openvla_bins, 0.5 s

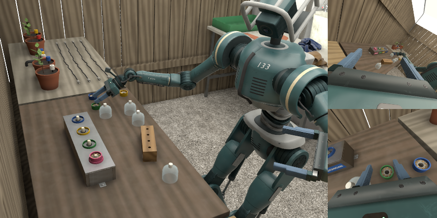R -342 -56 1612, -82 57 2, -30 -48 83, 59. L 297 97 793, -90 -19 40, 41 -69 60, 110. Base. Camera 825, 4 -87 -50

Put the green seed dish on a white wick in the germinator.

127 134 137 128 128 128 136 128 128 128 128 128 128 255 128 128 128
